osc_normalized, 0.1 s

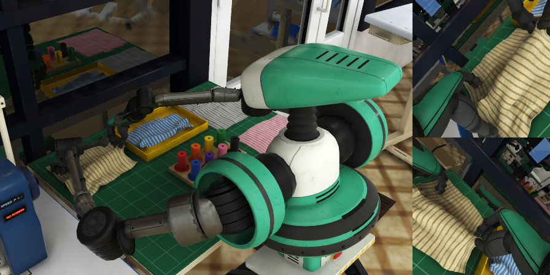R 681 82 861, 1 0 -100, 97 23 1, 0, tips 15 41 123, 23 54 125, 6 53 124, -10 43 56, -22 42 51. L 678 263 815, 1 0 -100, -97 22 -1, 93, tips 16 10 123, 23 -97 125, 7 -98 125, -10 -40 65, -22 -39 59. Base. Camera -402 762 1764, 58 -58 -57, -69 -73 4

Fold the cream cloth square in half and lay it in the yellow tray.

[0.000, 0.000, 0.000, 0.000, 0.000, 0.000, 1.00, 0.000, 0.000, 0.000, 0.000, 0.000, 0.000, 0.000, 0.000, 0.000, 0.000, 0.000, 0.000, 0.000, 0.000, 0.000, -0.007, 0.000, 0.000, 0.000, 0.000, 0.000, -0.81, 0.002, -0.017, 0.004, 0.000, 0.007, 0.002, 0.000, 0.000, 0.000, 0.000, 0.000, 0.000, 0.000, 0.000, 0.000, 0.000, 0.000, 0.000]
